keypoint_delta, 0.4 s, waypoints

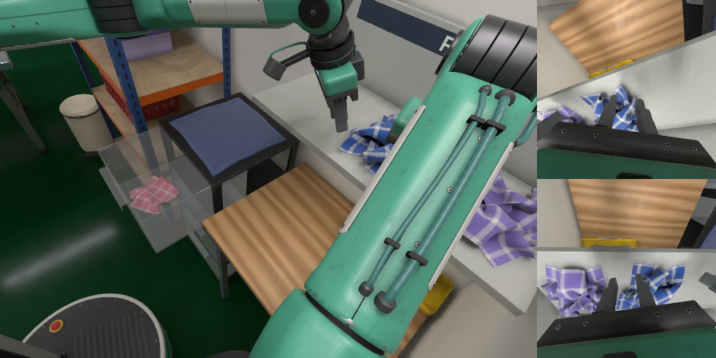R 254 298 289, 21 94 27, -79 0 61, 31. L 160 305 421, 37 93 3, -9 0 100, 31. Base. Camera 1575, 7 76 65, 100 -9 0

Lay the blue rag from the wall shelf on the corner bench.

R518501487 L531520489488502512498503504 B500500500
